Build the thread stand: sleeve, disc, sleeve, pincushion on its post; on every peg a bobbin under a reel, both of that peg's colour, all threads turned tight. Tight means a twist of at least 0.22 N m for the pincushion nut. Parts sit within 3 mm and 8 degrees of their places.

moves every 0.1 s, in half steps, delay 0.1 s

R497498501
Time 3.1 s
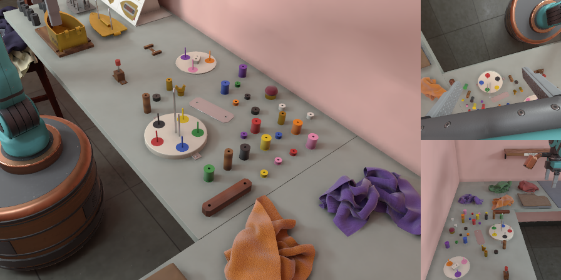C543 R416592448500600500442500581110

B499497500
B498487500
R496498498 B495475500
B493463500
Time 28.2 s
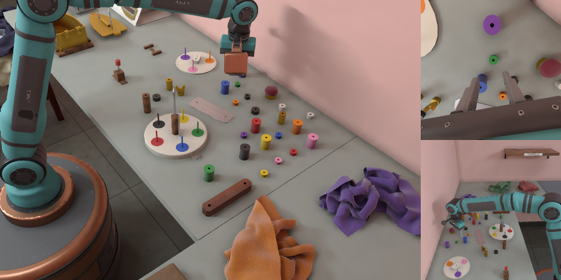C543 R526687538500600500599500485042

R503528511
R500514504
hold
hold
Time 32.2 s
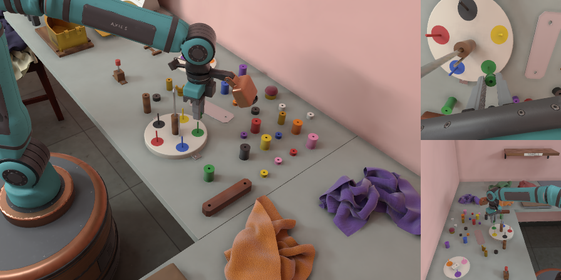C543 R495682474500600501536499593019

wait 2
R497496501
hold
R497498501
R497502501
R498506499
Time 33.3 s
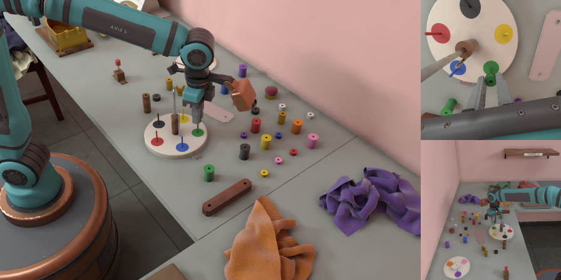C543 R494684473500600500535500594019

R497534501
R497544501
R497548501
R497542501
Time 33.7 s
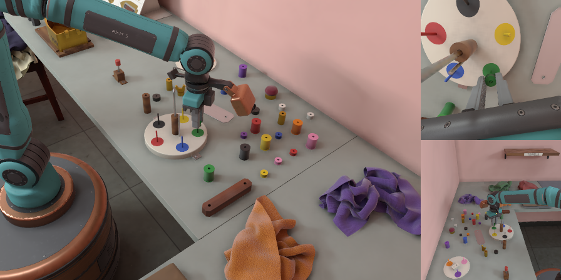C543 R494689473500600500535500594019

R497532501
R497520501
hold
hold
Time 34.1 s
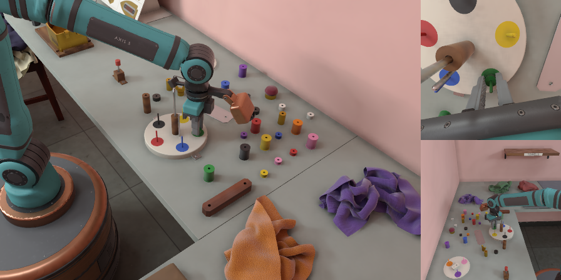C543 R494695473500600500535500594019

hold
R497498501500500500523
R497496501
hold
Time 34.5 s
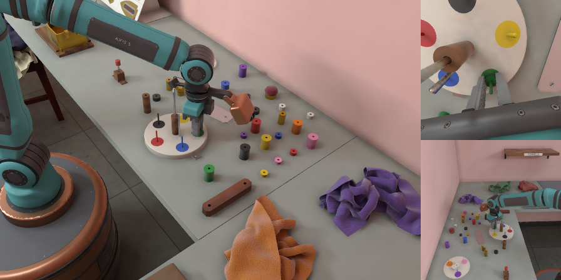C543 R494696473500600500535500594029

R498494499
R498484499
R498468499500500500510
R499438493
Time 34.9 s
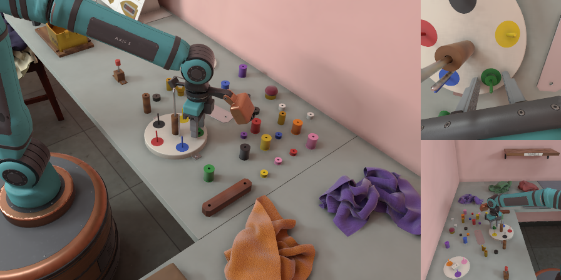C543 R494695473500600500535500594051

R502412483
R505404460
R510414433
R517442398
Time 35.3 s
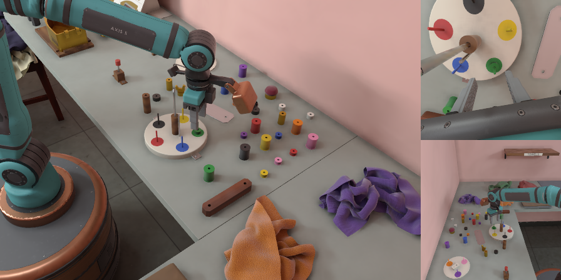C543 R495682469500600500535500594052

R524472373
R526502356
R527522354
R523536372
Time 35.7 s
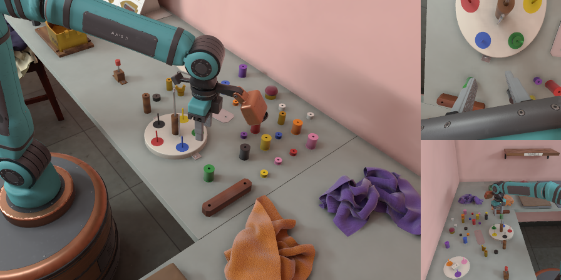C543 R499678449500600501535500594052

R518544394
R511542429
R505536457
R501522480
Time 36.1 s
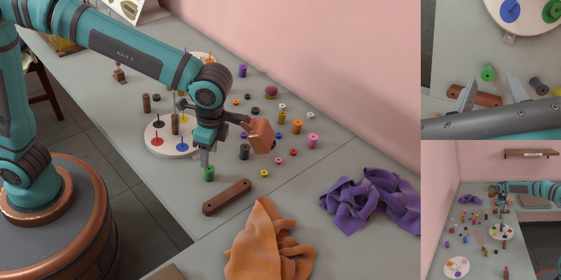C543 R502685433500600501535500594052

hold
R498502499
hold
hold
R497506501
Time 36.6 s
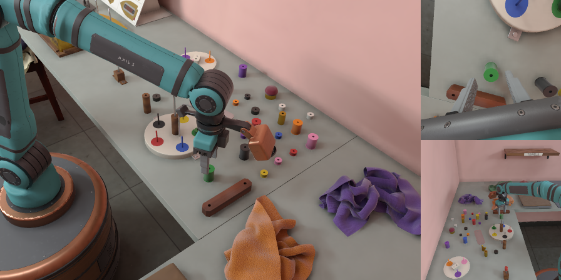C543 R503687432500600500535500594052

R497518501
R498532499
R498542499
R498538499
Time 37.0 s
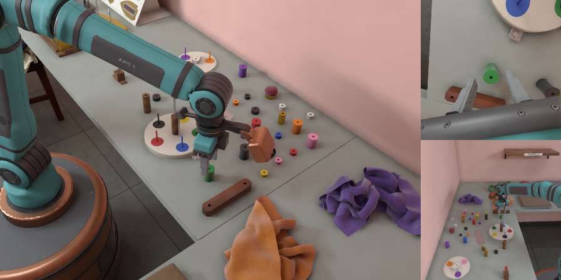C543 R503690432500600500535500594052

R497528501
R497514501
R497506501500500500460
R497502501500500500460
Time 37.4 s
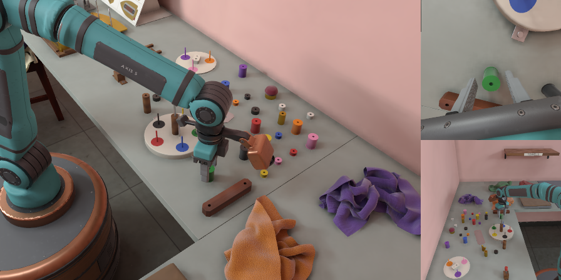C543 R503695432500600500535500594052

R497500501500500500460
R497500501500500500471
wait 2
R497496501
R497486501
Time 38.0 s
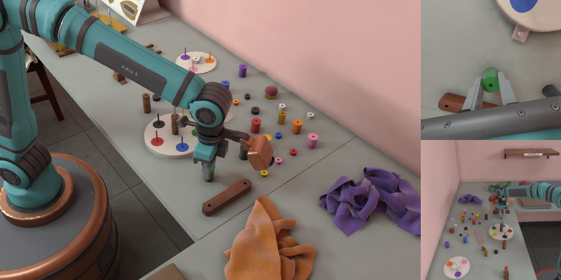C543 R503696432500600500535500594027

R496470503
R495440509
R494414520
R490398545
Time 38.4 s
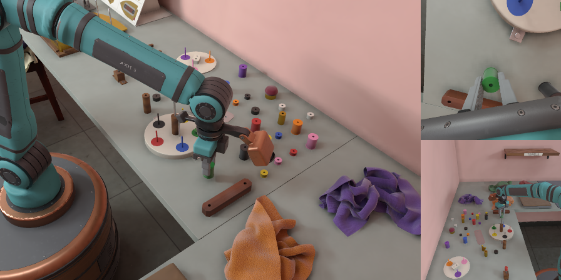C543 R503691432500600500535500594027

R483400570
R477418603
R471440627
R468464642
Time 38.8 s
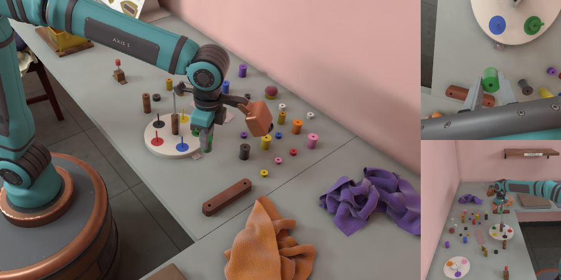C543 R500676444500600500535500594027

R467484643
R471504627
R476516605
R484526573
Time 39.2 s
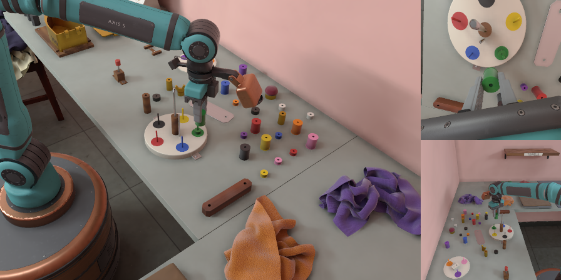C543 R496674466500600499535501594027

R489526542
R493518521
hold
hold
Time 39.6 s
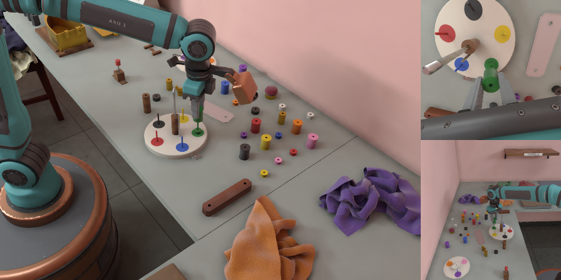C543 R494678473499600500535500594027

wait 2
R498500499
R498504499
R498506499
R497508501
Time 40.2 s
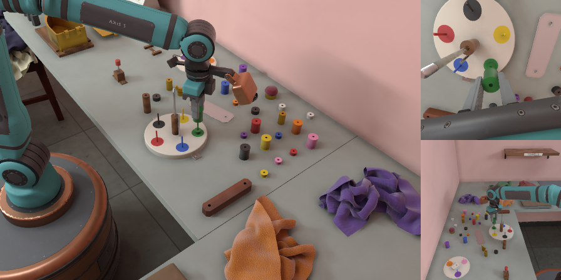C543 R494679473500600500535500594027

R497508501
R497510501
R497518501
R496526500
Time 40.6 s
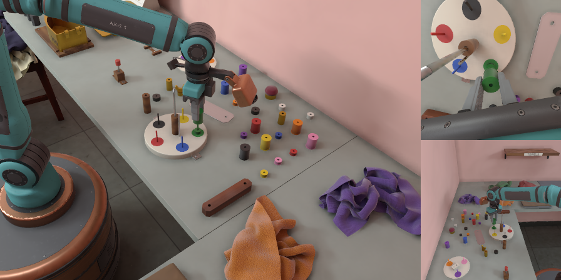C543 R494680473500600500535500594027

R497534501
R497536501
R497530501
R497520501
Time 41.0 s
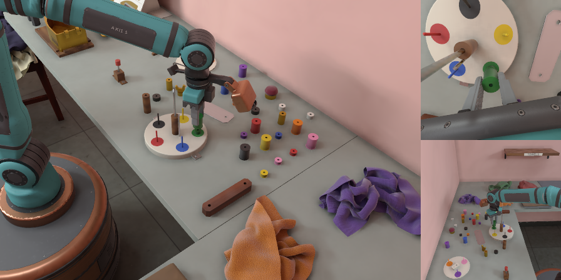C543 R494685473499600500535500594027

R498510499
hold
hold
R497498501
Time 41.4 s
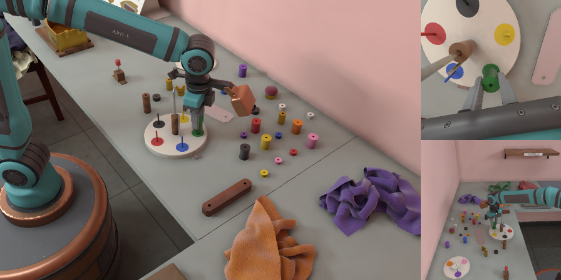C543 R494688473500600500535500594027

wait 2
R497498501501500498525
R497496501
hold
R497494501
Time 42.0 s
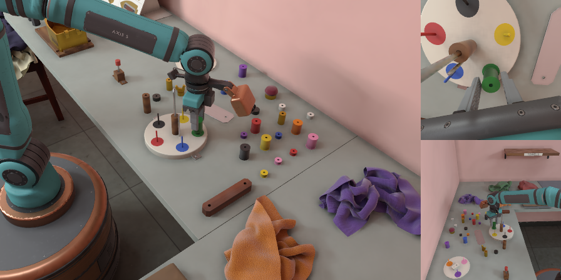C543 R494688473500600500535500594048

R497484501
R499470497500500500490
R509454491
R523446478500494500500
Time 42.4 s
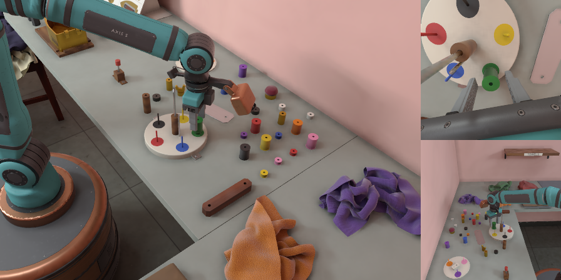C543 R494687473500600500535500594042

R553452456500480500500
R581464432500460500500
R608478412500442500500
R621488399498428499500
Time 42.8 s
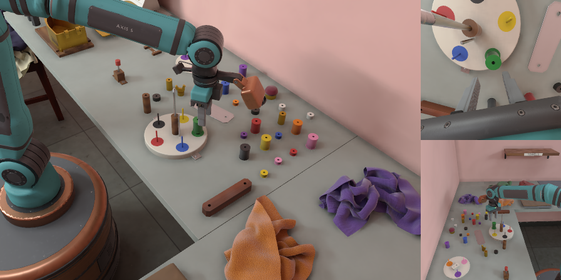C543 R501679467500600500526500597042

R629496394498418499500
R629506394498416499500
R625524396500416500500
R617542403500420500500
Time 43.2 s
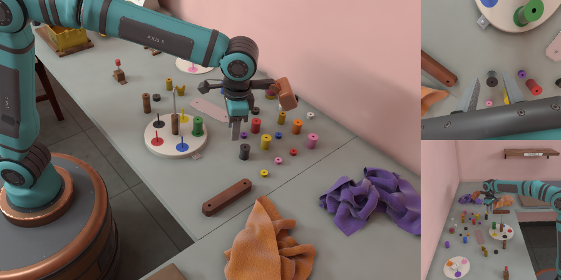C543 R522678451500600500484500599042

R594562421500434500500
R567572442498450499500
R538566466499470497500
R518550483
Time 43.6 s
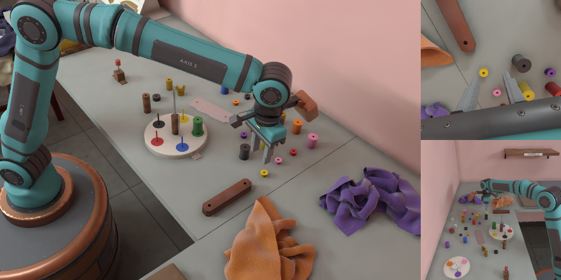C543 R538687437499600500447499585042

R506530494
hold
hold
R497498501500500500500
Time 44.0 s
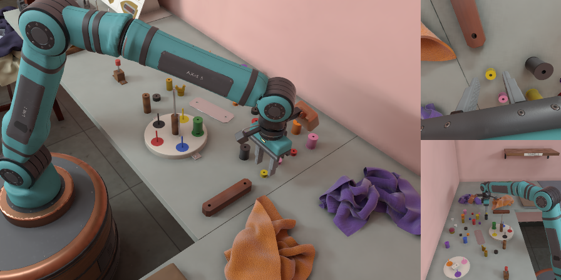C543 R541694435500600500442500581042

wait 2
R498504499
R500512500
R500522500
R497526501
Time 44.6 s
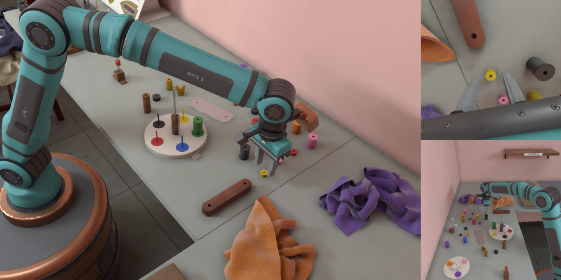C543 R541695435500600500442500581042

R497524501
R497518501
hold
R497502501500500500460
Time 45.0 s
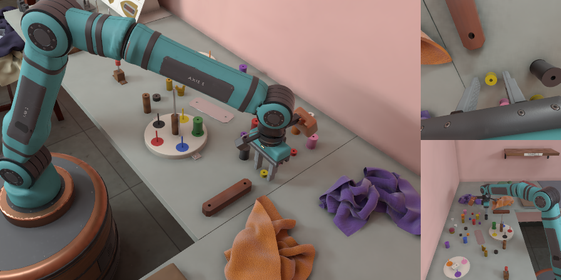C543 R541700435500600500442500581042

R497498501500500500460
R497498501500500500466
hold
hold
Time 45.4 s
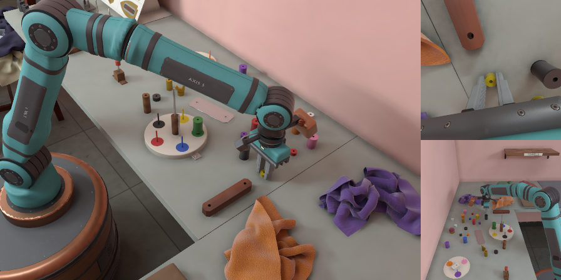C543 R541700435500600500442500581020

hold
R498496499
R497484501
R496466503
R488430510
R473402522500498500500
R450390544500496500500
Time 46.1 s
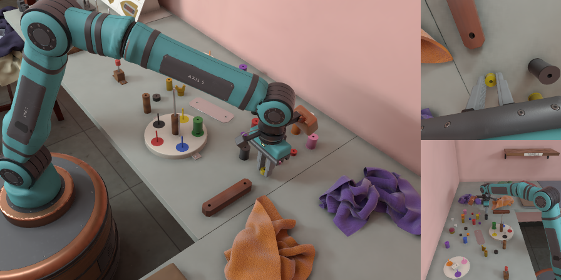C543 R541696436500600500442500581020

R424392566500494500500
R401412588500492500500
R385436602500490500500
R376462611500490500500
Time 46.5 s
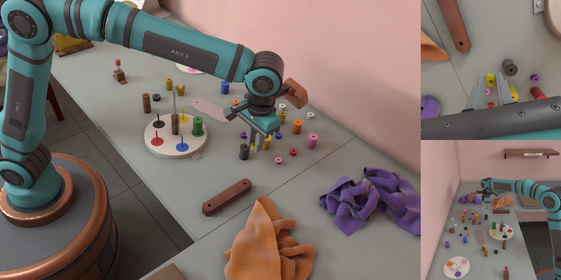C543 R531680444500600500440500580020

R372480613500490500500
R369492616502492501500
R369502616502492501500
R370508614502492501500
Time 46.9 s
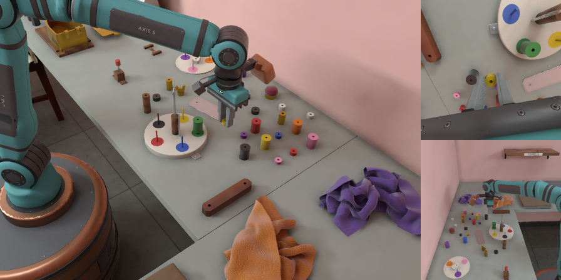C543 R511675462500600499435501576020

R373514612502492501500
R388520601502494501500
R405526586
R432530559500498500500
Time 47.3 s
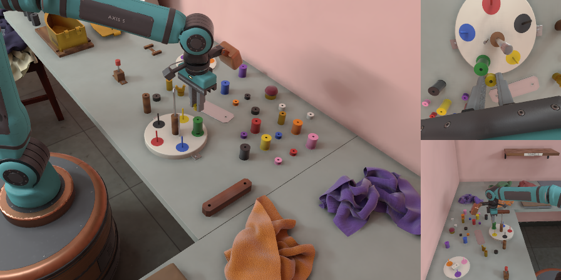C543 R491677480500600500432500573020

R457528538
R477518517
R489508508
hold
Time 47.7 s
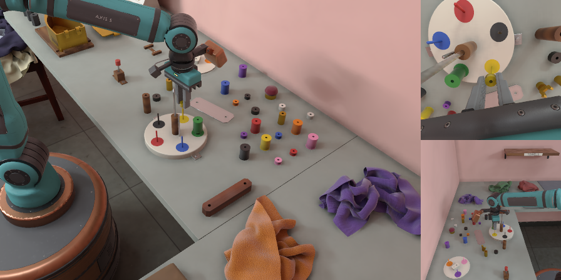C543 R483682488500600499431500573020

hold
hold
R498502499
R498504499
R498508499
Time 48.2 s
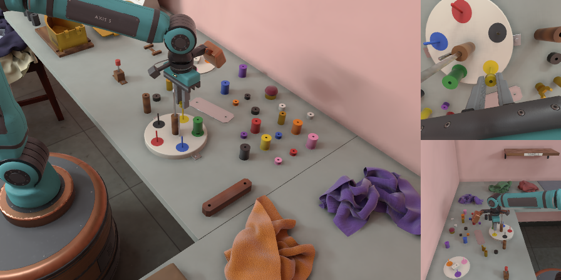C543 R482683488500600500431500573020

R497510501
R497512501
R499514502
R499526502
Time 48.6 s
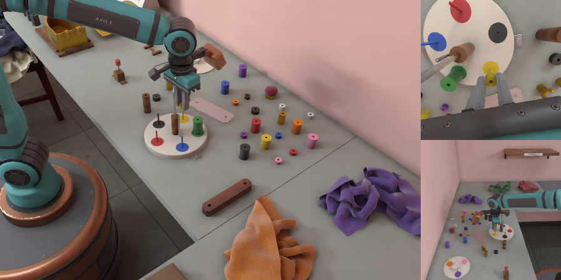C543 R482685488500600500431500573020

R500538500
R498546499
R497546501
R497538501
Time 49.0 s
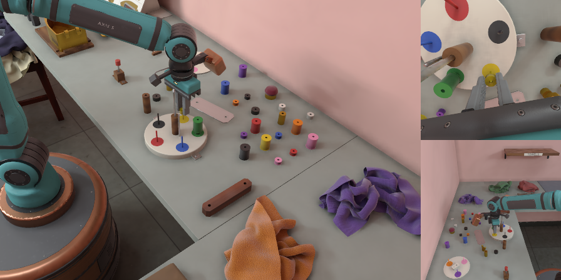C543 R483690488500600500431500573020

R497526501
hold
R498506499
hold
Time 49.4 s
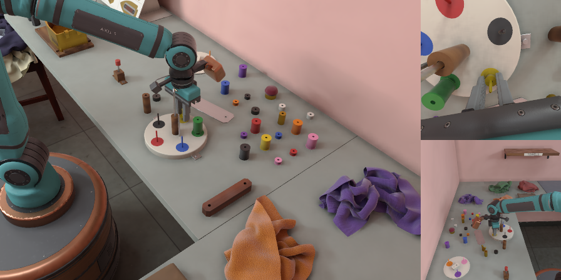C543 R483696488500600500431500573020

hold
R497498501500500500522
R497496501
hold
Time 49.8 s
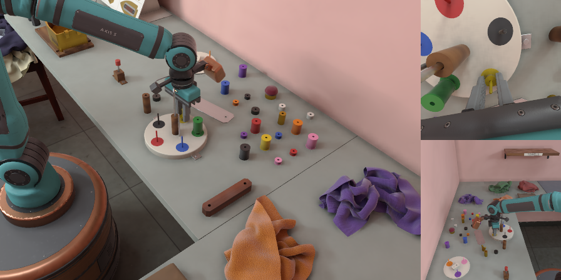C543 R483696488500600500431500573021

R497494501
R497486501
R498470499501500498510
R504440497
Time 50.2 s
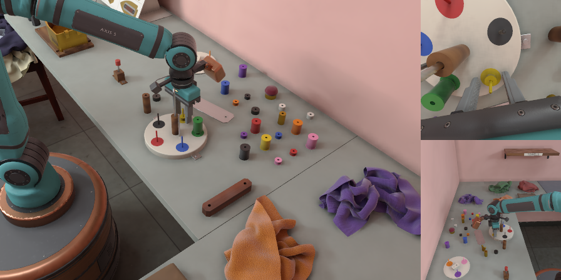C543 R482695488500600500431500573042

R513412493
R535398485
R560400475
R592420463
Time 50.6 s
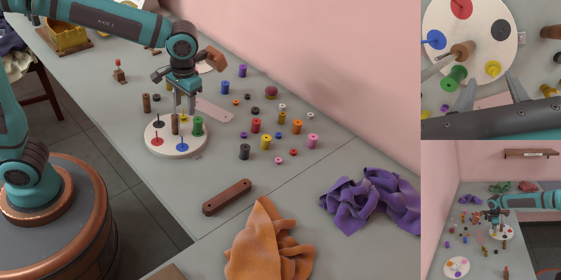C543 R485684487501600500431500573052

R618446452
R636474443
R643498440
R645516439
